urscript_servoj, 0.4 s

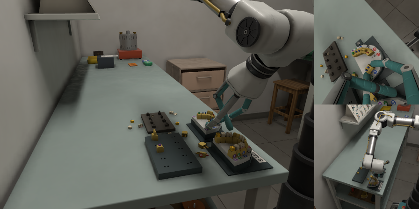R joints 94 -3 -116 100 -96 100 169, 370 -14 50, 21 -56 -80, -35 73 -60, 45, tips 0 53 154, 15 8 200, -15 9 200. Torso joints 403. Base. Camera 606 518 311, -15 -92 -36, -99 16 -1
servoj([1.6387, -0.0550, -2.0255, 1.7415, -1.6841, 1.7469, 2.9467])
rq_move(189)
set_thumb([0.000, 0.053, 0.154])
set_index([0.015, 0.008, 0.200])
set_middle([-0.015, 0.009, 0.200])
set_torso([0.403])
set_base([0.000, 0.000, 0.0000])

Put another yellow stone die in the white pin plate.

servoj([1.6405, -0.0540, -2.0241, 1.7437, -1.6827, 1.7479, 2.9471])
rq_move(183)
set_thumb([0.000, 0.054, 0.154])
set_index([0.017, 0.010, 0.200])
set_middle([-0.017, 0.010, 0.200])
set_base([0.000, 0.000, -0.0003])
